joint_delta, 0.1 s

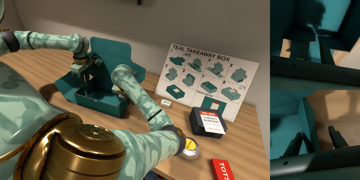R joints 58 26 -55 112 86 -128 -77, 504 -109 37, 37 4 -93, 8 -100 -1, 66. L joints 97 32 -89 103 123 -110 20, 479 123 86, 2 1 -100, -100 -6 -2, 26. Torso joints 302. Base. Camera 2 -337 523, 75 28 -60, 40 -92 6

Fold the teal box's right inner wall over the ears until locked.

R502500500495501498497460 L486497498485494505488502 B500500500
